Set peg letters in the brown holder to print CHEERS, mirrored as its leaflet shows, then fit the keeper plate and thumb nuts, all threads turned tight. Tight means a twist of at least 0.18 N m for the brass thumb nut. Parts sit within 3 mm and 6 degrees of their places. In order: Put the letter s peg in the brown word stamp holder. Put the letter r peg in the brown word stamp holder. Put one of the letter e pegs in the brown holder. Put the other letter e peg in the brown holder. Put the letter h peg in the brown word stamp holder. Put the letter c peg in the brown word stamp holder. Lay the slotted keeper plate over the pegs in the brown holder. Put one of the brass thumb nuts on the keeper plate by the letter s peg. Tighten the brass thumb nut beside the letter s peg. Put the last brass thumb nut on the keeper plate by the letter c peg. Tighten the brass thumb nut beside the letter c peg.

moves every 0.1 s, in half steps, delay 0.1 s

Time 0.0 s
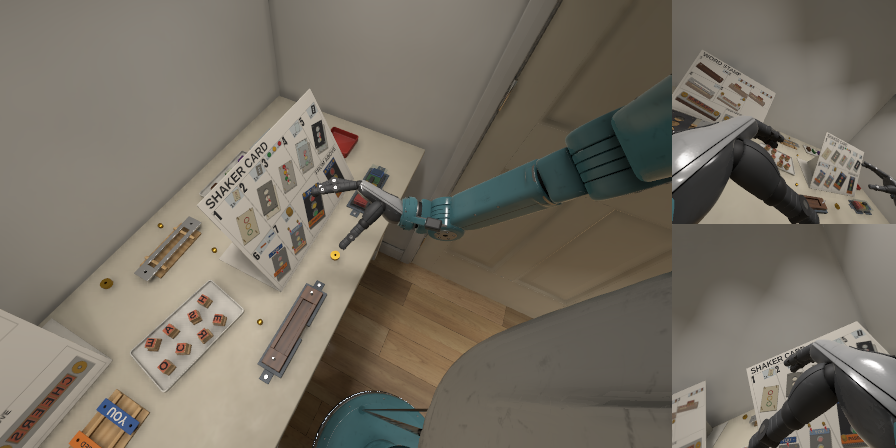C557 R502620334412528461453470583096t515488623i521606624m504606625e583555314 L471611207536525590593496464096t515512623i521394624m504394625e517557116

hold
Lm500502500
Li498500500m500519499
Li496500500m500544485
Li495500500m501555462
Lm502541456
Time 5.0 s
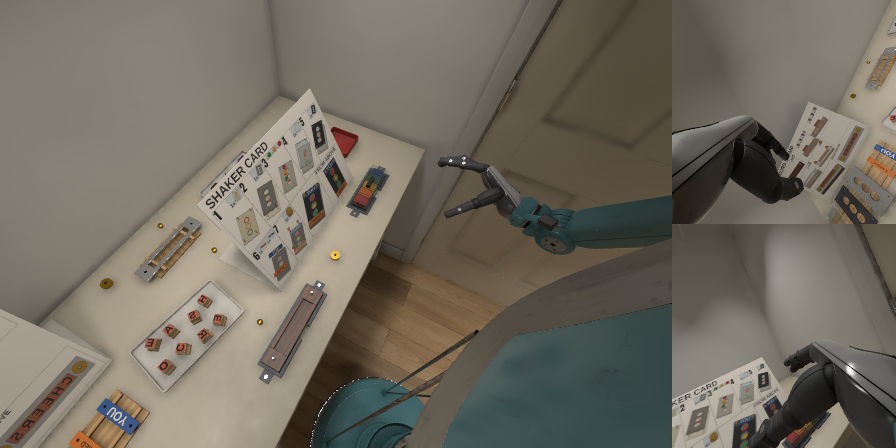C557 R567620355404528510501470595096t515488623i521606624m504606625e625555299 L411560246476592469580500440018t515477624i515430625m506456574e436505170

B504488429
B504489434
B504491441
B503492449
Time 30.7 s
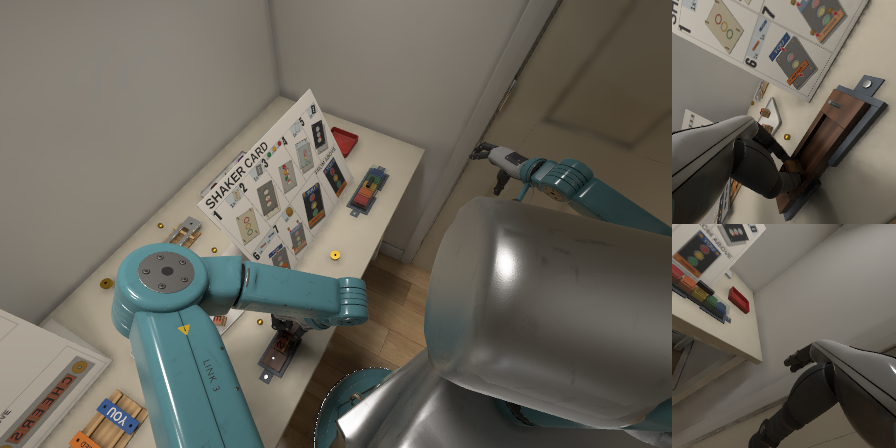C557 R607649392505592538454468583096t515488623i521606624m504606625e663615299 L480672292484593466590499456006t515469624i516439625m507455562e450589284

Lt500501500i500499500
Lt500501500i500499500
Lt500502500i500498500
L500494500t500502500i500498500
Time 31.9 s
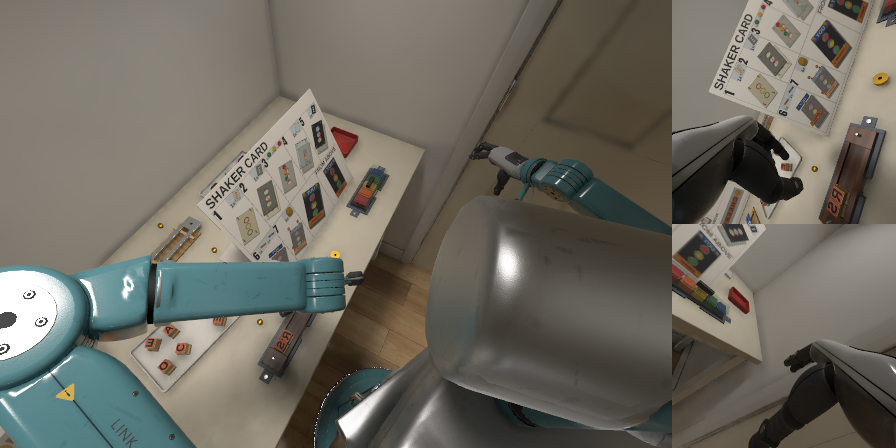C557 R607649392505592538454468583096t515488623i521606624m504606625e663615299 L476641301486597479561491421018t515476624i515430625m506457573e437568267

L479400542510568486500
L478406540510568488500
L477418534511568490500
L476432528511568494500
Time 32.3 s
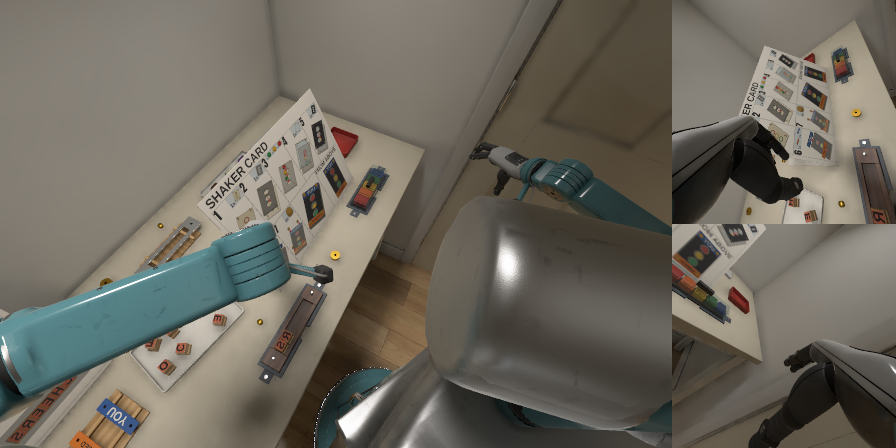C557 R607649392505592538454468583096t515488623i521606624m504606625e663615299 L472621310489599493516495401018t515476624i515430625m506457574e426564244

L479452520510570496500e478522443
L480470511508570499500
L478494502508570501500
L478518491507570503500
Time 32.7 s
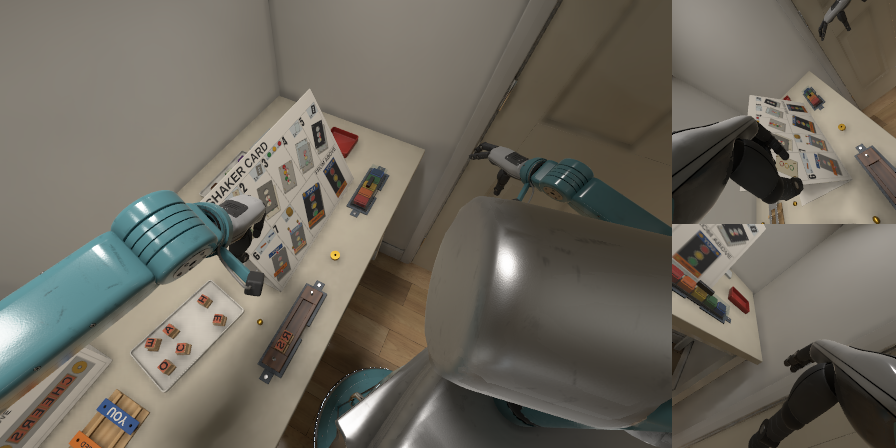C557 R607649392505592538454468583096t515488623i521606624m504606625e663615299 L468611314491599505466501406018t515476624i515430625m506457574e421569232

L478548477503570506500
L480576467501568508500
L481598459501564508500
L480610453499562508500e491554473
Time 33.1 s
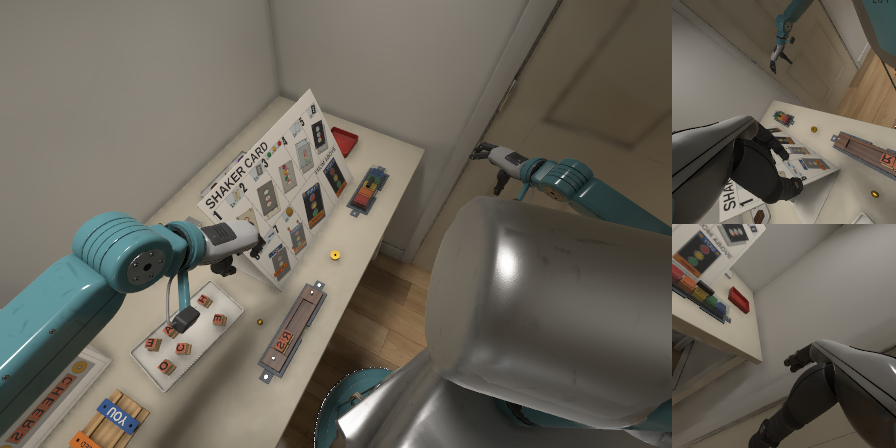C557 R607649392505592538454468583096t515488623i521606624m504606625e663615299 L463623309491599512425501433018t515476624i515430625m506457574e417580226

L473614450501562508500e496548474
L466612453503560508500e498548476
L448608458509560507500e500546474
L433598464517558503500
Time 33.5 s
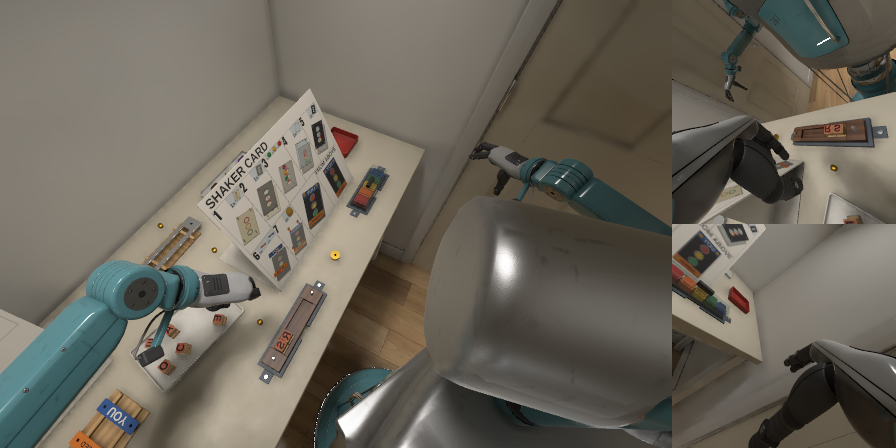C557 R607648392505592538454468583096t515488623i521606624m504606625e663615299 L457647299492598517404497471018t515476624i515430625m506457574e416591220

L419576479522550500500
L416554492526538498500
L437540498520524499500
L465534500512512500500
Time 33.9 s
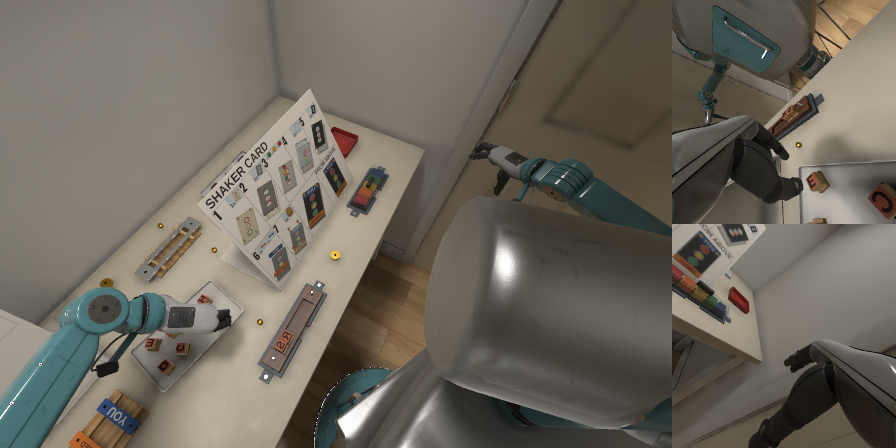C557 R607649392505592538454468583096t515488623i521606624m504606625e663615299 L441662296502594534400501503018t515476624i515430625m506457574e416599216

L486526500506506501500
L492516501
L496508501
L498504500
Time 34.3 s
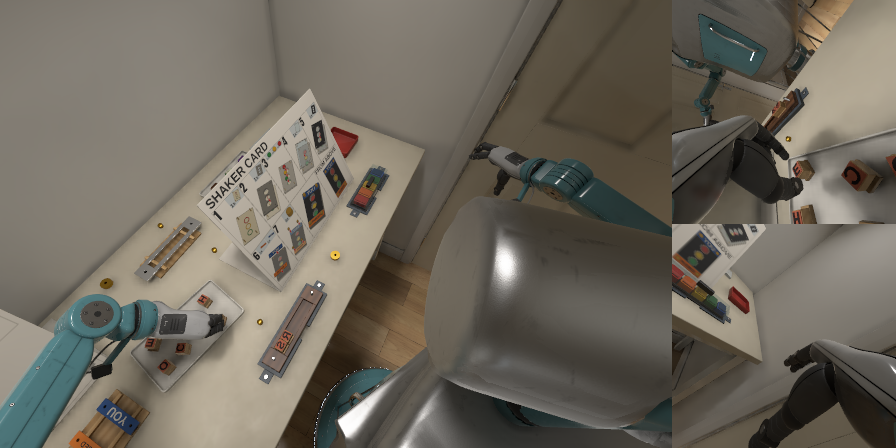C557 R607649392505592538454468583096t515488623i521606624m504606625e663615299 L438666296503593538400500507018t515476624i515430625m506457574e417602216

hold
hold
hold
L505506507502502500500
L510512513
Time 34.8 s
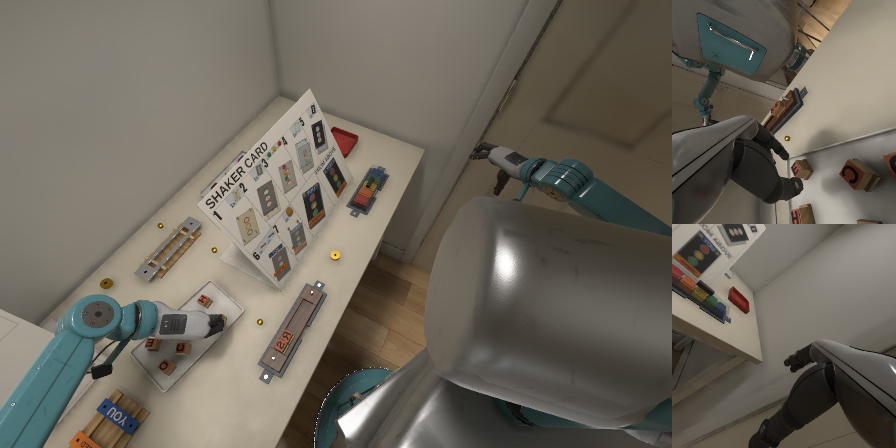C557 R607649392505592538454468583096t515488623i521606624m504606625e663615299 L438667296503593538400500507018t515476624i515430625m506457574e417602216

L512518514
L510522511
L505524505
L502522502t500498500i500502500e500502510
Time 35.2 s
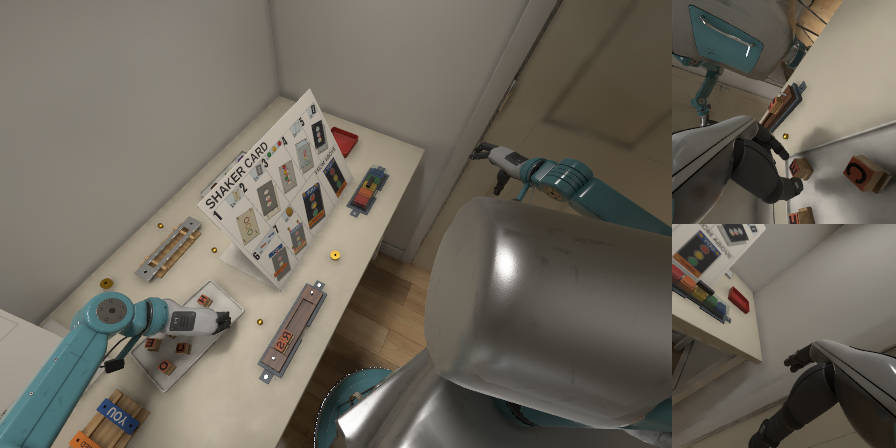C557 R607649392505592538454468583096t515488623i521606624m504606625e663615299 L440671299503592538400500508018t515476624i515430625m506457574e417604219

L500516500t500495500i500504500
L500510500
Lt500496500i500504500
Lt500496500i500504500
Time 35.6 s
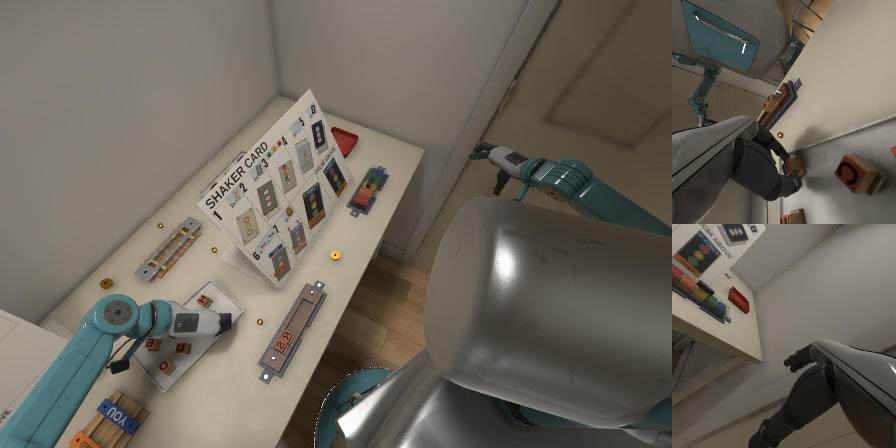C557 R607649392505592538454468583096t515488623i521606624m504606625e663615299 L440674299503592539400500508012t515472624i516433625m506457574e417605220

Li500504500
Lt500497500i500504500
Lt500496500i500505500
Lt500498499i500502499
Lt501494498i501506498m500500498
Lt501489496i502510496m500500497
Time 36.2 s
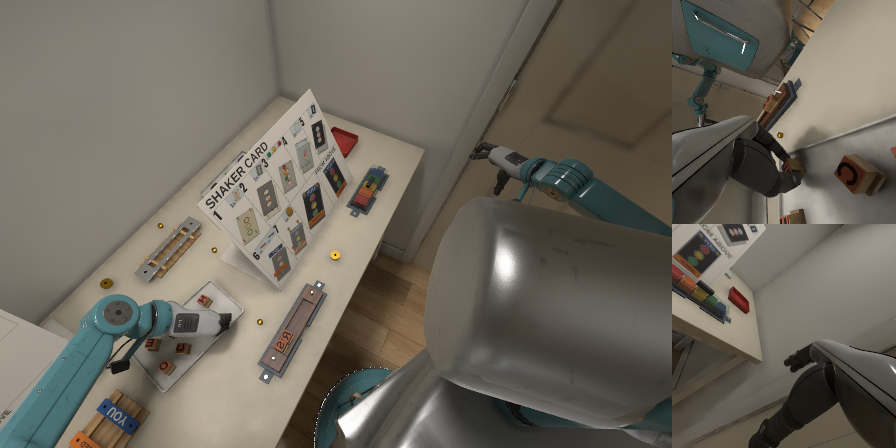C557 R607649392505592538454468583096t515488623i521606624m504606625e663615299 L440674299503592539400500508007t515469625i515437626m506457574e417605220

Lt501489497m500500497
L500484500i501510497m500500497
L500458500m500500497
L514432500499504504500m500500497
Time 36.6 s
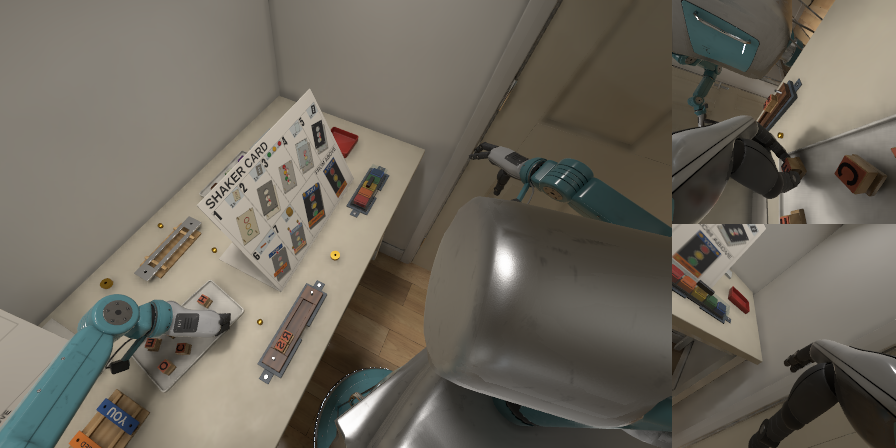C557 R607649392505592538454468583096t515488623i521606624m504606625e663615299 L440673299503592538400500508005t515468624i516438625m506457571e417604219

L540420497497510509500m500500497
L572432496496516511500
L600460493494524513500m500500497e497476531
L618486493495530509500e500490551
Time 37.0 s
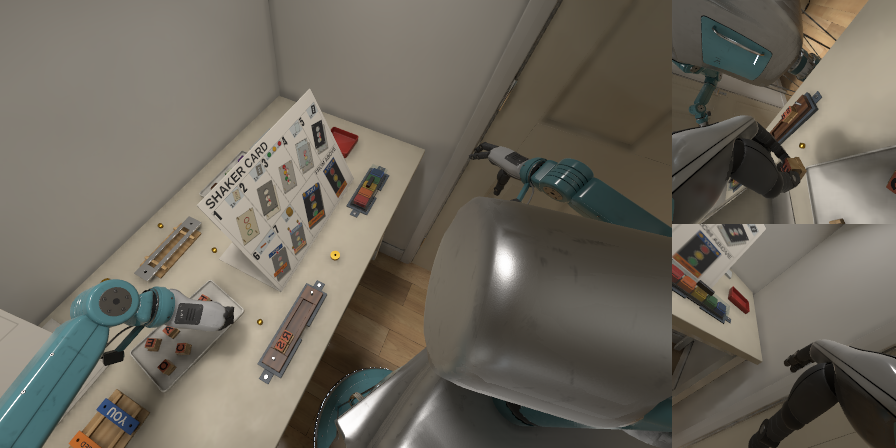C557 R607649392505592538454468583096t515488623i521606624m504606625e663615299 L448658298501593537401495514005t515468624i516438625m506457567e416599219

L622500492498534498500m500500497e504504558
L614514491500532490500e505516554
L598530492501528484500e508528547
L568538495502522486500m500499499e508530533
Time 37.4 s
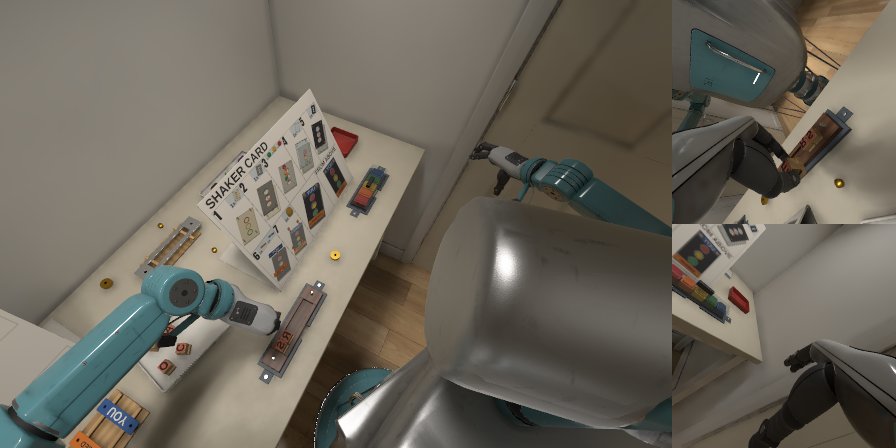C557 R607649392505592538454468583096t515488623i521606624m504606625e663615299 L473658297507593535407494536005t515468624i515438625m507457564e417599230

L534540496503512491500
L510534498501504496500
L502524500
L500514500
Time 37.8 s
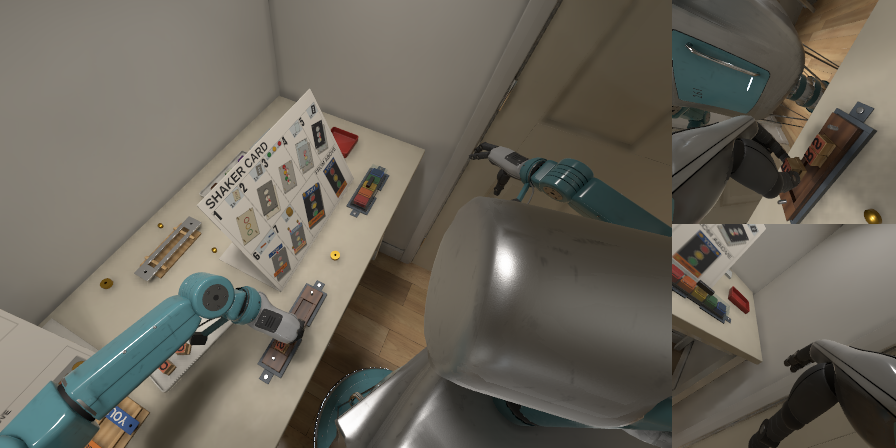C557 R607649392505592538454468583096t515488623i521606624m504606625e663615299 L483666296517592534411500546006t515468624i515438625m507456563e418604235

L500508500
hold
hold
hold
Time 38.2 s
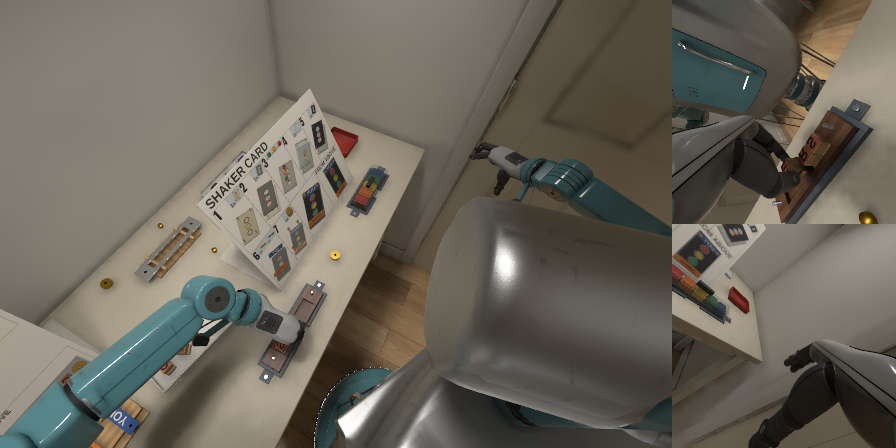C557 R607649392505592538454468583096t515488623i521606624m504606625e663615299 L483668296518592534411500546006t515468624i515438625m507456563e418606235

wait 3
L498500500497500494500
L494502499494500487500
L489504498493500481500
L489504498490502479500
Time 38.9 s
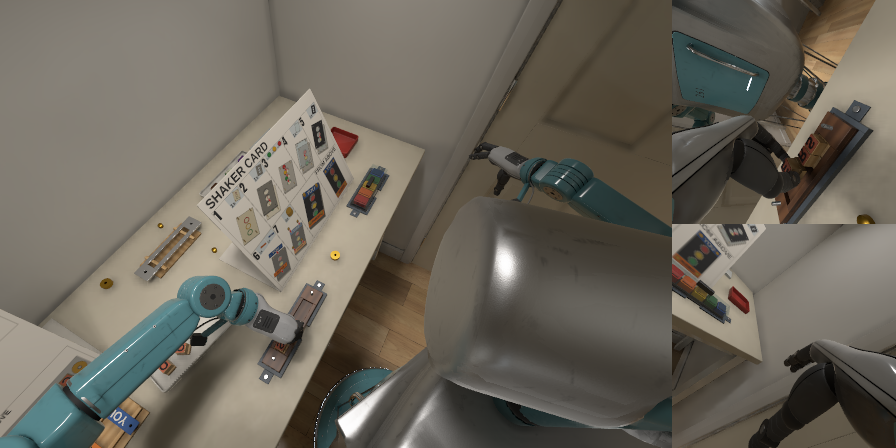C557 R607649392505592538454468583096t515488623i521606624m504606625e663615299 L482668295523592532411507546006t515468624i515438625m507456563e419607235

L491506497491502485500
L496508499497500492500
L498508500
L498504500
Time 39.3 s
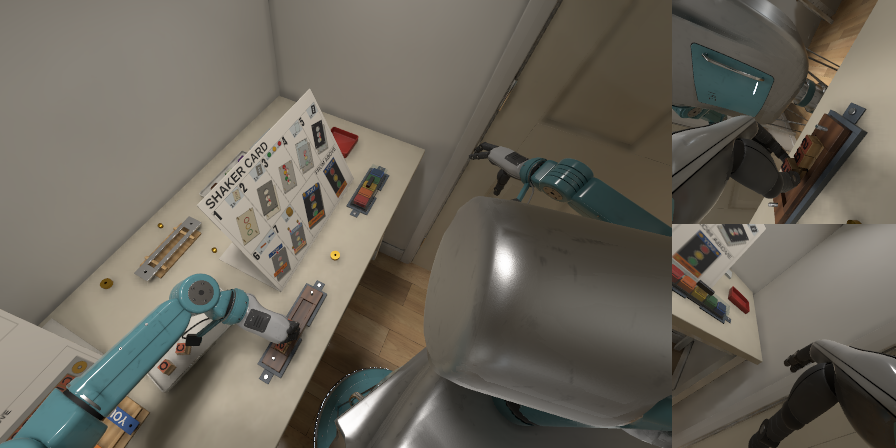C557 R607649392505592538454468583096t515488623i521606624m504606625e663615299 L481669295532591528413517546006t515468624i515438625m507456563e419610234

L500502500503500508500
L506504497509500519500
L507506495512500522500
L503506493509500517500
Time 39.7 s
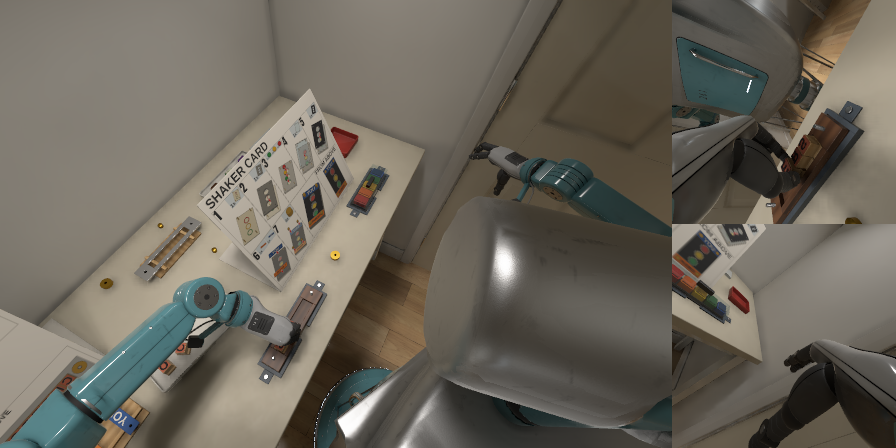C557 R607649392505592538454468583096t515488623i521606624m504606625e663615299 L481670295524592532412508546006t515468624i515438625m507456563e419609233

L501506494504500512500
L499506496e498492500
L500506498e498494502
hold
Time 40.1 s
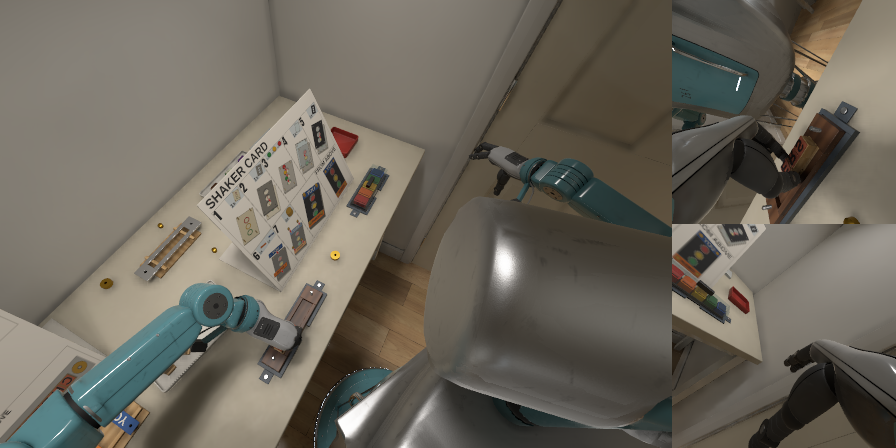C557 R607649392505592538454468583096t515488623i521606624m504606625e663615299 L481671294518592534411500546006t515468624i515438625m507456563e418607233

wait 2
Lt500494498i501507498
Lt500498500i500502500
L500498500t500501500i500499500
Lt500501500i500498500
Lt500502500i500498500
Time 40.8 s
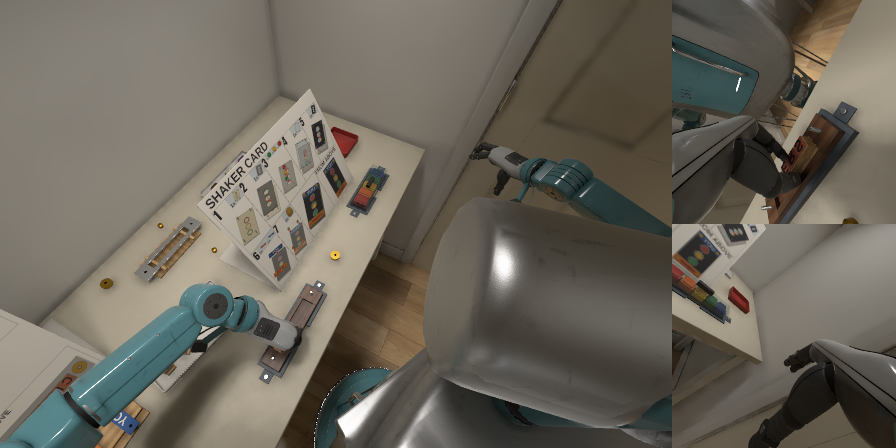C557 R607649392505592538454468583096t515488623i521606624m504606625e663616299 L481672294518592534411500546008t515469624i515437625m507456563e418607233

L500496500t500502500i500498500
L498472498500498500500t500506500i500495500m500500502
L489450498498490500500m500503504
L469446495495470505500m500502507
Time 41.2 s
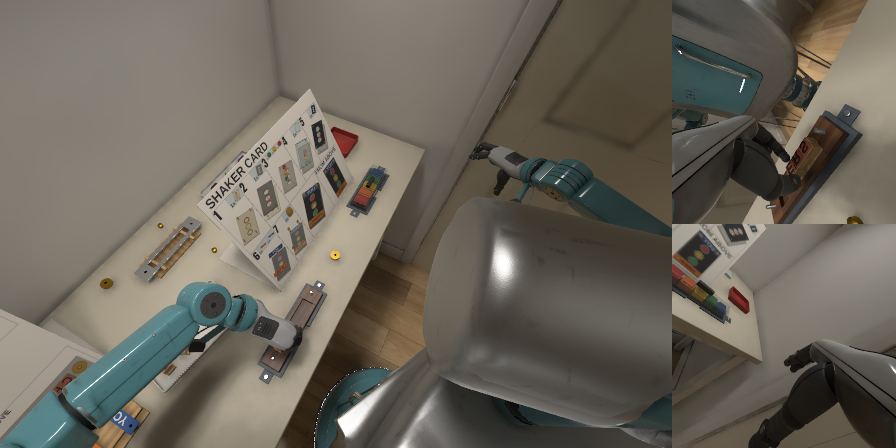C557 R607649392505592538454468583096t515488623i521606624m504606625e663616299 L481668293517592534411500545014t515473624i515433625m507456564e418606232

L446458493491450510500t500502500i500498500m500501507
L431472489493438509500m500499506
L425482488495434507500e498470415
L421488489499432504500
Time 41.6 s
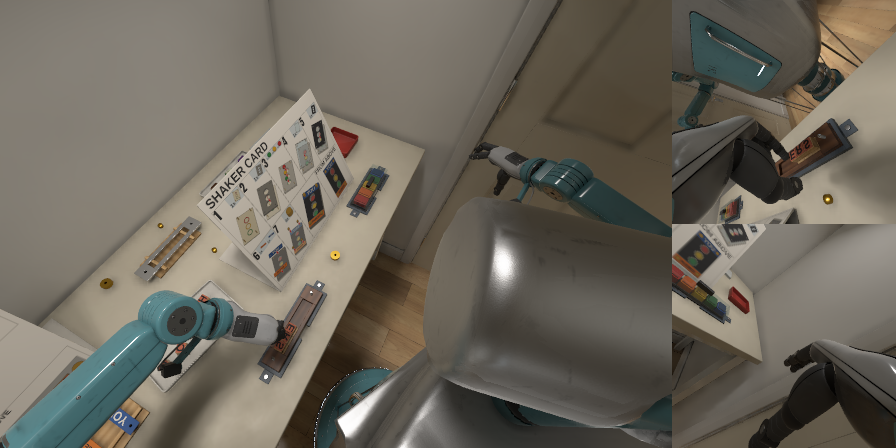C557 R607649392505592538454468583096t515488623i521606624m504606625e663616299 L468660292499594533401496509017t515476624i515430625m507457572e416600221

L421492489500432502500m500499502
L419496487504432497500
L417496487507432495500
L417500487507432493500
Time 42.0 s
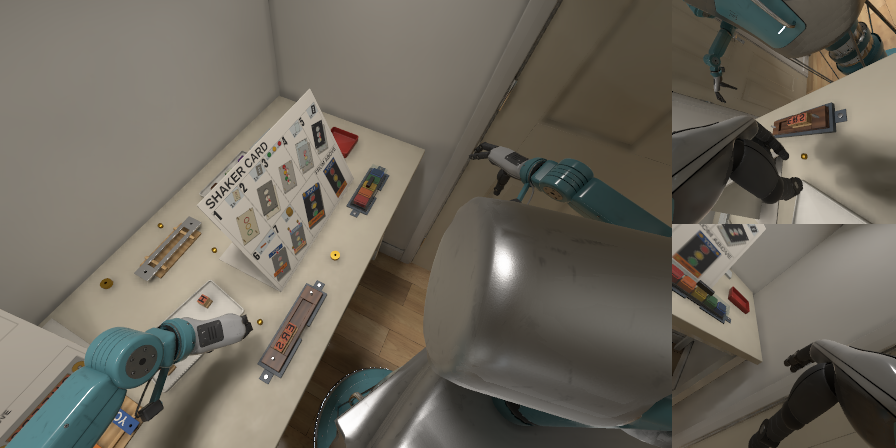C557 R607649392505592538454468583096t515488623i521606624m504606625e663615299 L451658289484594530408497460018t515476624i515430625m507456574e418596203

L417502489507432493500
L417504489505432495500
L417506489504430497500
L419510491502430500500
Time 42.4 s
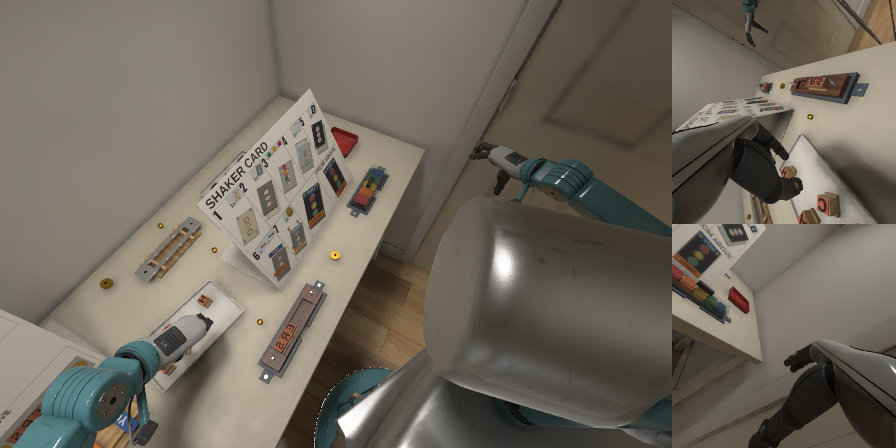C557 R607649392505592538454468583096t515488623i521606624m504606625e663615299 L433659287475594523439503421018t515476624i515430625m507456574e423596190

L422512493499432504500
L428514492497438507500
L436514494497446509500
L457522497499462508500
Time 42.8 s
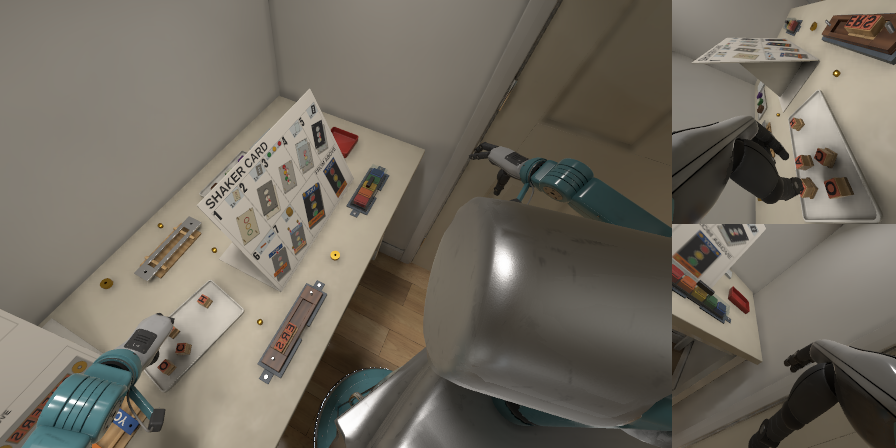C557 R607649392505592538454468583096t515488623i521606624m504606625e663615299 L416661284465593508481501402018t515476624i515430625m507456574e424596188

L478528500499478506500
L490524500499490504500
L494516499500494502500
L496508499
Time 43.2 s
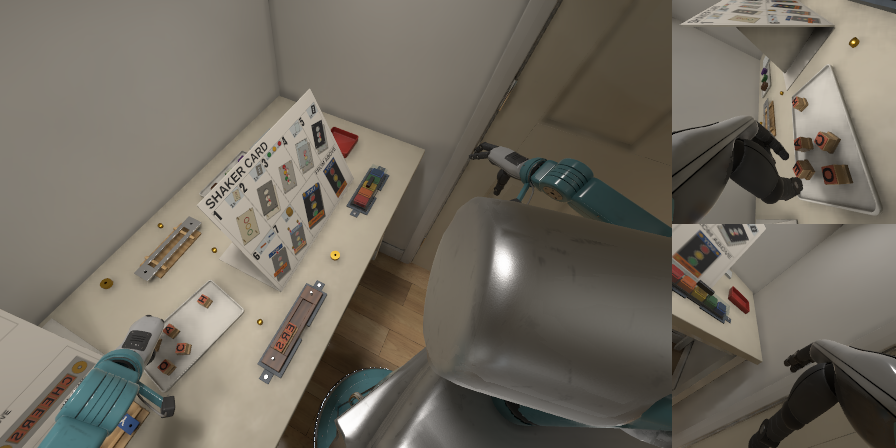C557 R607649392505592538454468583096t515488623i521606624m504606625e663615299 L411666284461592502496500400018t515476624i515430625m507456574e422597191

L498504500
L500502500
hold
hold
hold
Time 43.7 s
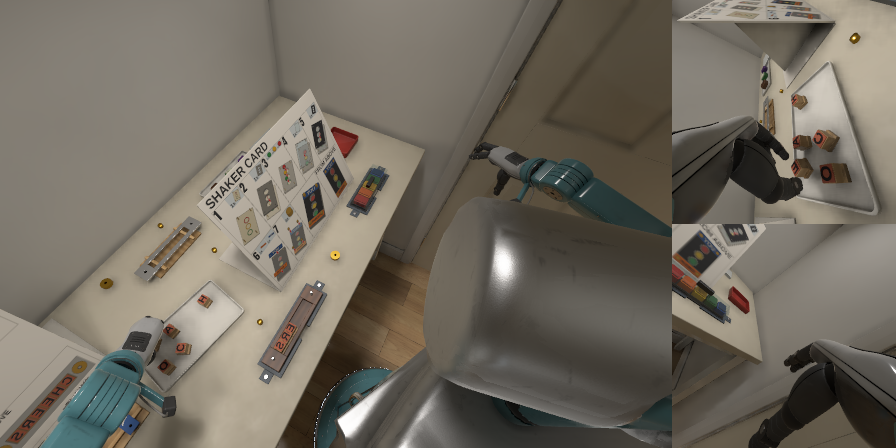C557 R607649392505592538454468583096t515488623i521606624m504606625e663615299 L411667284461592502497501400018t515476624i515430625m507456574e422597191

L495504507
L488510514
L486518514
L489522510
L495524505
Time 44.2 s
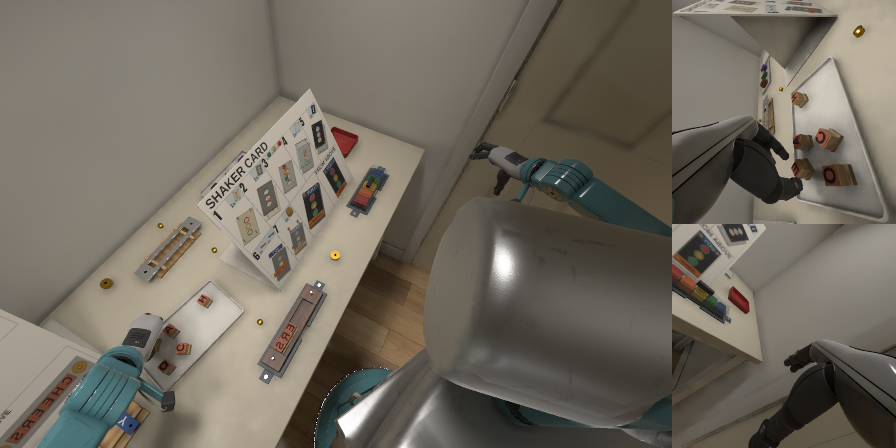C557 R607649392505592538454468583096t515488623i521606624m504606625e663615299 L409669286461592502497501400018t515476624i515430625m507456574e421598193

L498522500t501498500i500502500e496500513
L500516500t501496500i500504500
L500508502t500496500i500504500
L502506500t500496500i500504500
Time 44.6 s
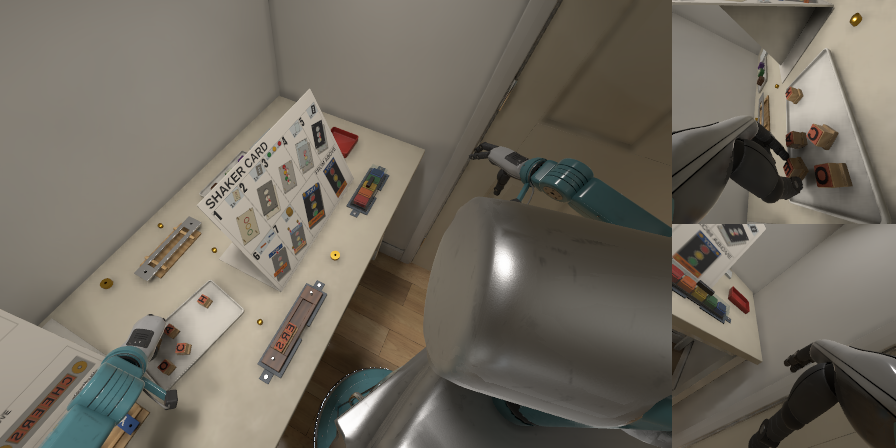C557 R607649392505592538454468583096t515488623i521606624m504606625e663615299 L408673286461592502497501400015t515474624i515431625m507456574e421599196

Lt500497500i500505500
Lt500497500
Lt500497500i500505500
Lt499497500i500505500
